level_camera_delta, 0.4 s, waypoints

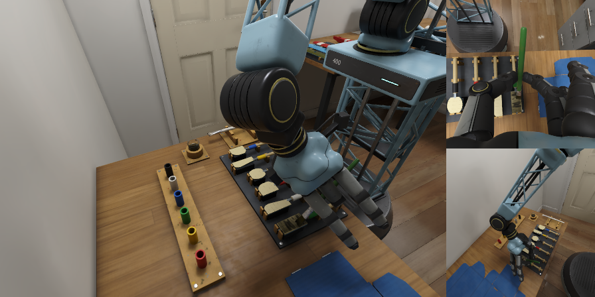R 199 375 305, 56 82 9, 29 -9 -95, 4, tips 0 -16 175, 30 99 175, 0 11 177, -30 99 175. Camera 495, -3 64 77, 100 4 0

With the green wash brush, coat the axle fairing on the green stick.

R491500510500500500496t500521490i500500500m500469483r500500500
